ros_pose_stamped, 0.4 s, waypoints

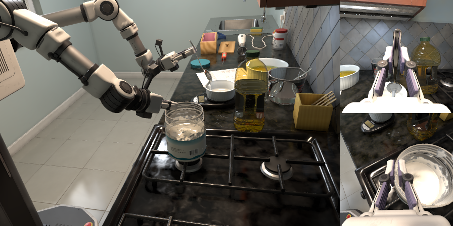R 748 37 180, 44 75 -50, 86 -50 0, 5. L 760 403 247, 91 -8 40, -9 -100 0, 12. Camera 945 -688 567, -24 84 -48, 97 22 -9
right_pose: {position: {x: 0.7481, y: 0.0368, z: 0.1799}, orientation: {x: -0.752, y: -0.432, z: -0.432, w: 0.248}}
right_gripper: {position: 0.0054}
left_pose: {position: {x: 0.7601, y: 0.4030, z: 0.2474}, orientation: {x: 0.546, y: -0.025, z: 0.837, w: 0.035}}
left_gripper: {position: 0.0117}

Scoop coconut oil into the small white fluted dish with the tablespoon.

right_pose: {position: {x: 0.7487, y: 0.0375, z: 0.1786}, orientation: {x: -0.752, y: -0.433, z: -0.432, w: 0.246}}
right_gripper: {position: 0.0000}
left_pose: {position: {x: 0.8054, y: 0.4175, z: 0.2723}, orientation: {x: 0.622, y: -0.028, z: 0.781, w: 0.034}}
left_gripper: {position: 0.0002}
